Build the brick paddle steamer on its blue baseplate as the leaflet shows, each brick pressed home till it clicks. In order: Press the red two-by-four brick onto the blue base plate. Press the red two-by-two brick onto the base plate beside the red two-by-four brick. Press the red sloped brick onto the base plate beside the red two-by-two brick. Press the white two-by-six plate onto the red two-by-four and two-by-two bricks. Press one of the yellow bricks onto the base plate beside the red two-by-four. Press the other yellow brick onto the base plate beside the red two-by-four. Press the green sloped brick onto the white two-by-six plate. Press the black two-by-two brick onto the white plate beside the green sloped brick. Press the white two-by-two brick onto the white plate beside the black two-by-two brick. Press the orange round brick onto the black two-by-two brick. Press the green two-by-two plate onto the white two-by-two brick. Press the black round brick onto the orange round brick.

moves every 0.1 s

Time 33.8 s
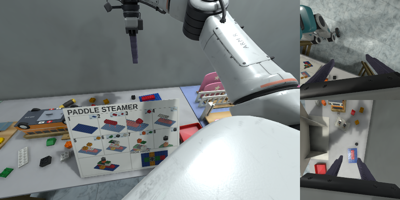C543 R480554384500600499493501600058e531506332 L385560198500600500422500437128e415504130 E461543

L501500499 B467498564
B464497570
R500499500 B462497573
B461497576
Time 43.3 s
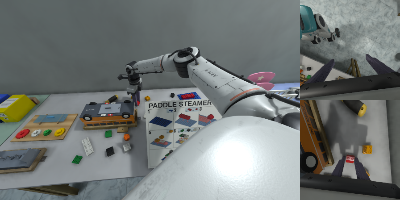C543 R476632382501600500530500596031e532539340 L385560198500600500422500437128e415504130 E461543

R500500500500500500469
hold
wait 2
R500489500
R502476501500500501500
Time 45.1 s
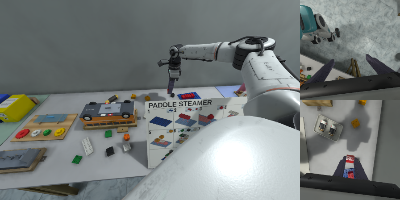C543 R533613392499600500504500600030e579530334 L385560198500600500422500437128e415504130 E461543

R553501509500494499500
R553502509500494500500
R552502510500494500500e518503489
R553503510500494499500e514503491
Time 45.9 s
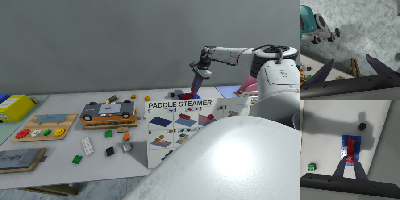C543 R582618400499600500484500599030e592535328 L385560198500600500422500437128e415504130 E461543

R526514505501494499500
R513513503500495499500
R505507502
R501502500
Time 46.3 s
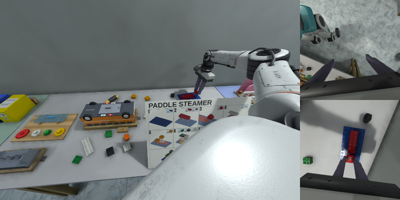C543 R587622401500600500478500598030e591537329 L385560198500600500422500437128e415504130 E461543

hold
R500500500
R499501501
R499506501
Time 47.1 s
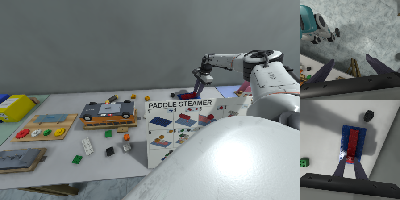C543 R587627401500600500478500598030e589538330 L385560198500600500422500437128e415504130 E461543

R497504500
R498503500
R500504500
R500503500
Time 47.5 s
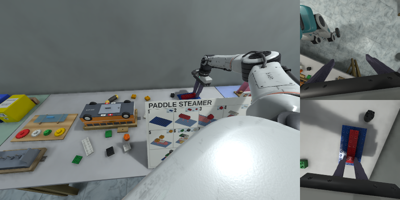C543 R586629402500600500478500598030e588539330 L385560198500600500422500437128e415504130 E461543

hold
hold
R500505500
R500509500
R500513500
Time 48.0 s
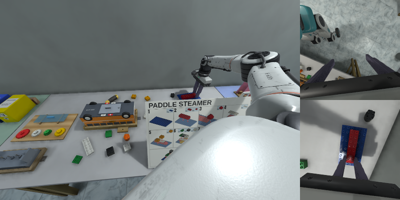C543 R586630402500600500478500598030e588540331 L385560199500600500422500437128e415504131 E461543

R500514500500500501500
hold
hold
R500508500
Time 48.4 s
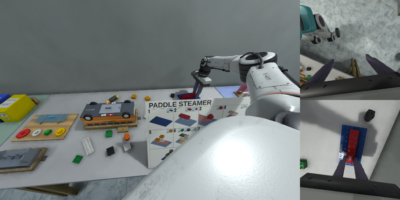C543 R587630402501600500478500598030e588540332 L385561199500600500422500437128e415505131 E461543

R500503500
R500502500
hold
hold
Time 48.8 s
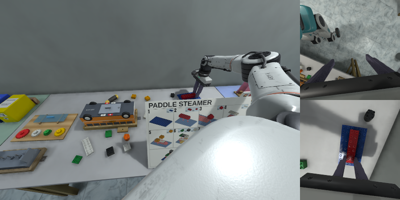C543 R586630402500600500478500598030e588539330 L385560199500600500422500437128e415504131 E461543

R500501499500500500518
R500500499
hold
hold
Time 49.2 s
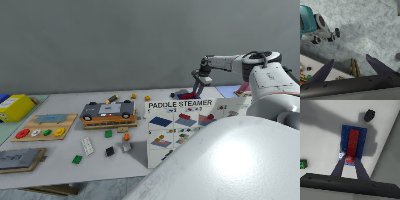C543 R586630401500600500478500598038e589539330 L385560198500600500422500437128e415504130 E461543

hold
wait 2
E508500
E532500
E565500
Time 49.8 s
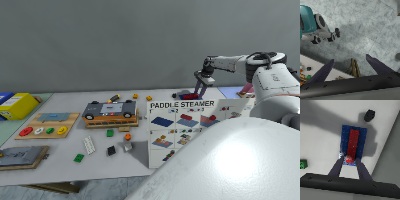C543 R593630398500600500482500598048e593539326 L384560203500600500419500441128e411504134 E463543

E596500
E612500
E611500
E590500
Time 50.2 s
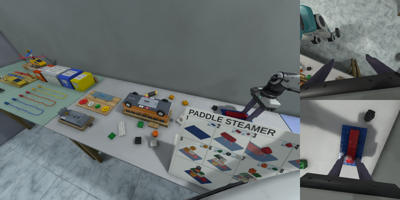C543 R656630341500600500526500597048e625539276 L383560255500600500402500481128e378504180 E489543

E556500
hold
hold
hold
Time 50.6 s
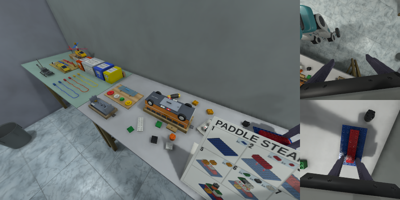C543 R674630308500600500544500590048e631539251 L390560276500600500400500500128e371504204 E500543

hold
hold
hold
R500488500500500500510
R497477501
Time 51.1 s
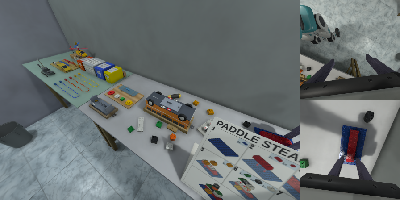C543 R674626308500600500544500590048e632539250 L390560276500600500400500500128e371504205 E500543

R483472503500503501500
R467471505500506501500
R457475507500507500500
R452481508500507500500
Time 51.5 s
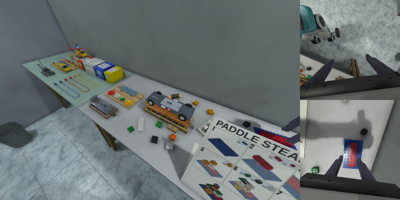C543 R659615311500600501552499586058e634535241 L390560276500600500400500500128e371504205 E500543

R449486508500508500500
R449489508499508501500
R449490508499507501500
R447490508500507501500
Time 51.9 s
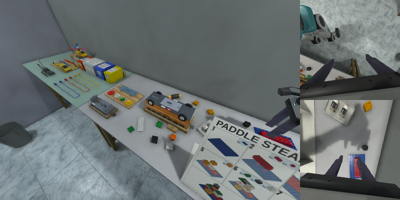C543 R639610314501600500560500580058e634535239 L390560276500600500400500500128e371504205 E500543

R448490508500507501500
R449491508500507501500
R448491509500507501500
R448491509500508501500
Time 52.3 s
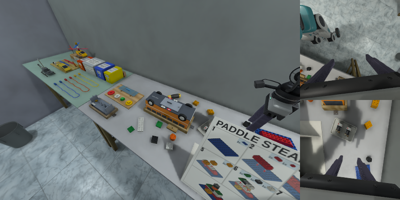C543 R616606318501600501568499573058e633533244 L390560276500600500400500500128e371504205 E500543

R448491508500508501500e492488522
R448491508500507501500
R449490509500507501500
R449491508499507501500
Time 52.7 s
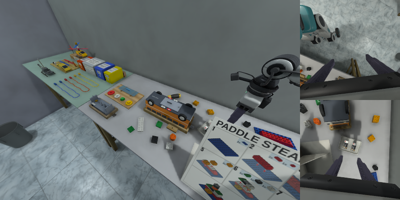C543 R591601322500600500577500564058e629528256 L390560276500600500400500500128e371504205 E500543

R449491508500507501500
R448490509500507501500e480486530
R449490509500508500500e476484531
R449490508500508500500
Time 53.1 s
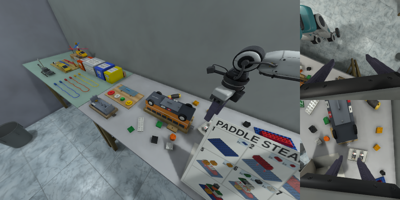C543 R568597326501600500584499554058e620522270 L390560276500600500400500500128e371504205 E500543

R449490508500507501500
R449491509500507501500
R448491509500507501500
R448490509501507501500
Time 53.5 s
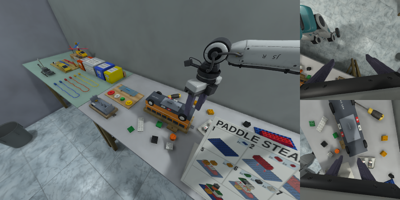C543 R548593329500600500589500546058e606518283 L390560276500600500400500500128e371504205 E500543

R449490508501507500500e462488522
R449491508500507500500e458489521
R449491508500507501500
R449492508500507501500
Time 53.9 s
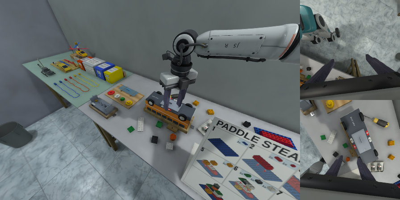C543 R525589333500600500593500536058e587514292 L390560276500600500400500500128e371504205 E500543

R449495509501507500500
R448500509501507500500
R450509508500507501500
R453518508500507501500
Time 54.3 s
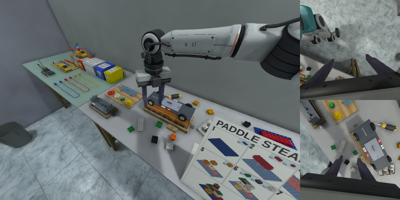C543 R499590337500600499597500524058e566515298 L390560276500600500400500500128e371504205 E500543

R460529507501507500500
R468539506501507500500
R478546505501507501500
R486550504501507501500
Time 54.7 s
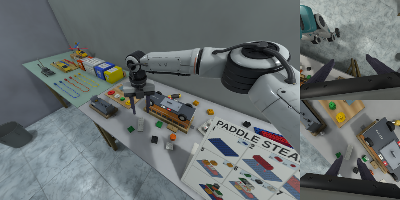C543 R486608340500600499599500513058e550525301 L390560276500600500400500500128e371504205 E500543

R493548502501507501500
R498543501501507500500
R500531501501506500500
R500520500501505500500
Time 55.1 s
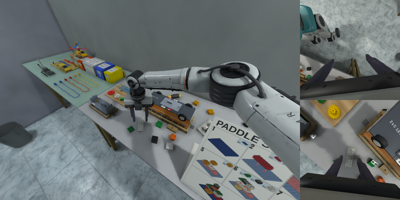C543 R485625340500600500600500503058e546536301 L390560276500600500400500500128e371504205 E500543

R501509500
R500502500500501501500
hold
R500500500500500500500
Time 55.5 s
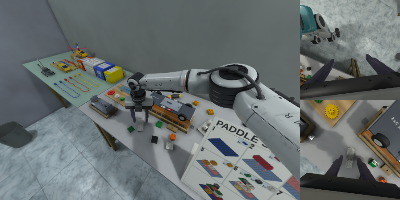C543 R485626340499600500600501501058e546537301 L390560276500600500400500500128e371504205 E500543

R500502499
R500511497
R500519496499501499500
R500517497
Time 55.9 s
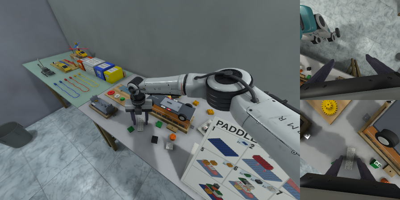C543 R485630339500600500600500500058e545539301 L390560276500600500400500500128e371504205 E500543

R500510500
R500504500
R500501500
hold
R500500500500500500460
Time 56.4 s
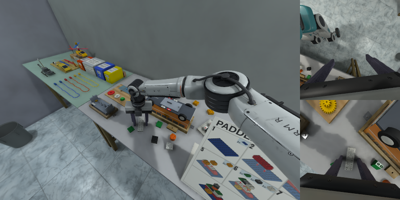C543 R485633339500600499600500500058e545541301 L390560276500600500400500500128e371504205 E500543

R500500500500500500460
R500500500500500500460
R500500500500500500460
R500500500500500500490
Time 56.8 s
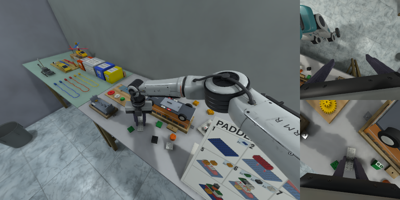C543 R485633339500600500600500500030e545541301 L390560276500600500400500500128e371504205 E500543

R500500500500500500490
R500500500500500500490
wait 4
E492500
E468500
E436500
E409500
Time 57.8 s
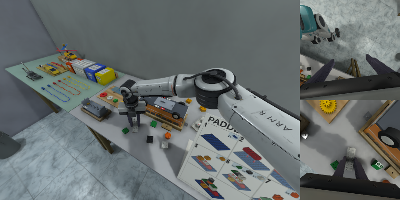C543 R472633336500600500599500512030e536541306 L386560264500600500401500489128e375504190 E493543

E397500
E405500
E432500
hold
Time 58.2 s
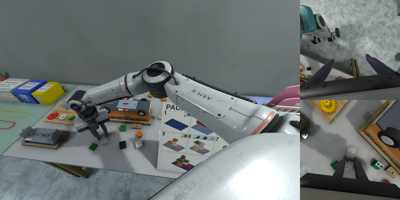C543 R432633317500600500587500550030e503541315 L381560216500600500413500450128e401504144 E470543

hold
hold
hold
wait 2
R500498500
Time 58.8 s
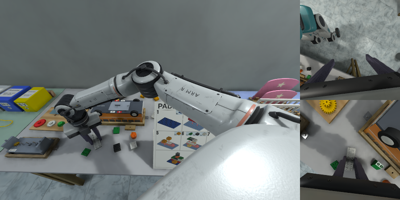C543 R428633314501600500584500555030e498541315 L382560210500600500416500446128e405504139 E467543

R500489500
R500477501501499501500e503482503
R502464501501497501500e505474505
R505454502500494500500
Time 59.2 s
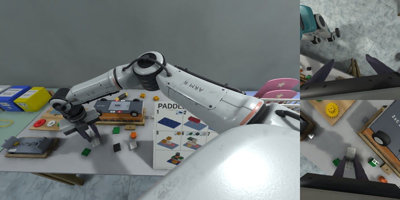C543 R428623314499600501583500556030e500534317 L382560210500600500416500446128e405504139 E467543

R509450504499493500500
R514451506499493499500
R522455510500493499500
R529461514500493499500
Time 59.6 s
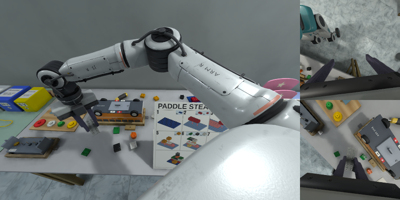C543 R434602317499600501576500565030e509521321 L382560210500600500416500446128e405504139 E467543

R535469517499492500500
R540477519499492500500
R544484521500493499500
R546490522500493499500
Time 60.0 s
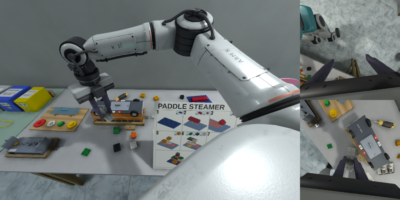C543 R452591325499600501568500574030e527515328 L382560210500600500416500446128e405504139 E467543

R546496523500493499500
R546499523500493499500e544498508
R547500523500493499500e544499505
R547500523500493499500
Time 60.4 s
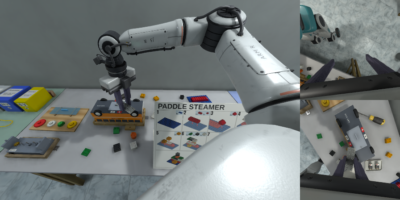C543 R472590335499600501559500581030e548514332 L382560210500600500416500446128e405504139 E467543

R547500523500493499500
R546500523500493499500
R546500522500493499500
R547500522500493499500
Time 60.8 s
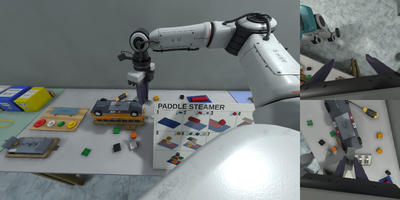C543 R493590345499600501550500587030e568517332 L382560210500600500416500446128e405504139 E467543

R547500523500493500500e538507491
R546500523500492500500e536507489
R546500523500492499500e532509489
R546500523500493499500e530509488
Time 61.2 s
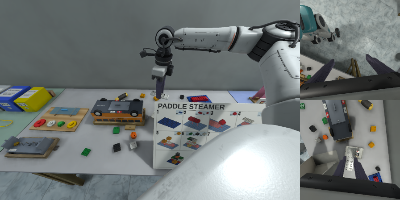C543 R514589355499600500539500592030e584521327 L382560210500600500416500446128e405504139 E467543

R547500523500493499500
R547500523500493499500
R547500522500493499500
R546500523501493500500
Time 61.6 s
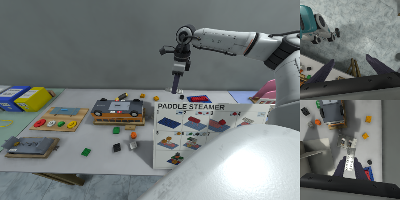C543 R535590365499600500529500596030e596526321 L382560210500600500416500446128e405504139 E467543

R546500523501493500500
R547500523500492499500
R546502523500492499500
R546505523501493499500
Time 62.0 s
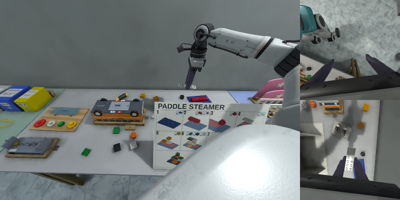C543 R556590375499600500518500598030e602530316 L382560210500600500416500446128e405504139 E467543

R546509522501493499500
R544514521500492499500e503501497
R540522520500492499500
R536529519501493500500
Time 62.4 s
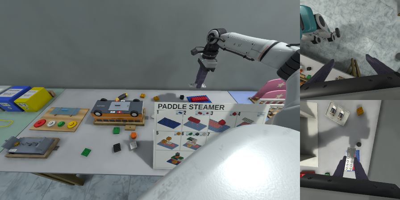C543 R573595384499600500508501600030e604532315 L382560210500600500416500446128e405504139 E467543

R530538515501493500500
R523543512501493500500
R514543508501492499500
R507540505501492499500
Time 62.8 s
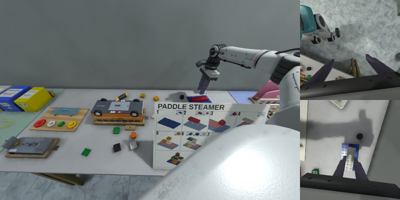C543 R586615390500600500495500600030e602535317 L382560210500600500416500446128e405505139 E467543

R503530502501494500500
R501519501500495500500
R500508500
R500502500
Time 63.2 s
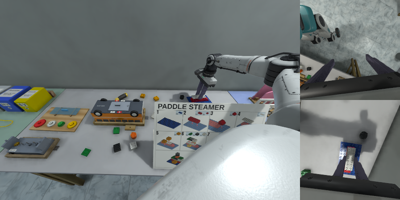C543 R587624390500600500487500599030e600537319 L382560210500600500416500446128e405504139 E467543

hold
hold
R500502499
R500504498
R501506498500501500500
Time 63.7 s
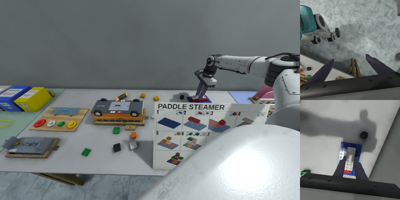C543 R587625390500600500488500599030e600538319 L382560210500600500416500446128e405504139 E467543

R501506499
hold
hold
hold
R499506500
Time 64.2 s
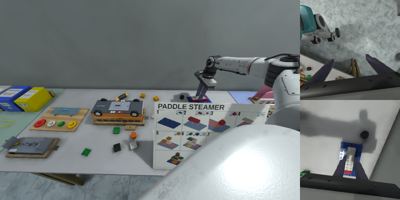C543 R587626390500600500488500599030e600538319 L382560210500600500416500446128e405505139 E467543

R499510500
R500514500
R500518500
hold
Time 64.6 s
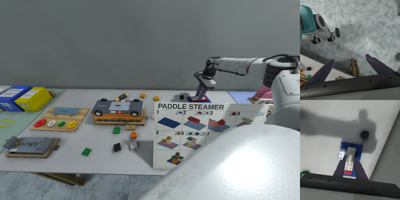C543 R588627391500600500488500599031e600539320 L382561210500600500416500446128e406505140 E467543

hold
R500509500
R500503500
R499502500
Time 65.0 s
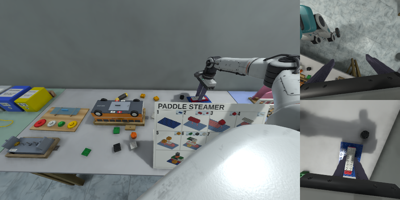C543 R587627390500600500488500599030e600538319 L382560210500600500416500446128e405505139 E467543

hold
hold
R500501500500500501517
R500500500
hold
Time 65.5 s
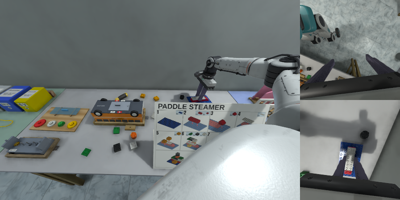C543 R587627390500600500489500599030e600538319 L382560210500600500416500446128e405504139 E467543

hold
hold
hold
hold
hold
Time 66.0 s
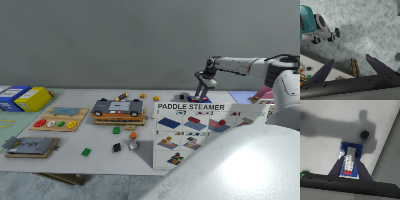C543 R587627390499600500489500599047e600538319 L382560210500600500416500446128e405504139 E467543

R500488500500500499510
R497476500
R485467500500502500500e499488500
R472462501500504500500
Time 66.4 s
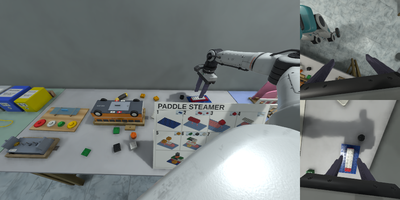C543 R583615390500600501491499600057e601535318 L382560210500600500416500446128e405504139 E467543

R462463502500505500500
R457468502499506500500
R455471503499506500500
R454473503500505500500
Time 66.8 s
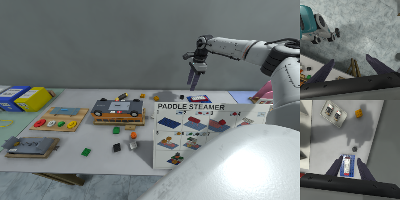C543 R564601391500600500499500600057e595530322 L382560210500600500416500446128e405504139 E467543

R457475503500505500500
R462478502500505500500
R472485502500505500500
R482491501500504500500
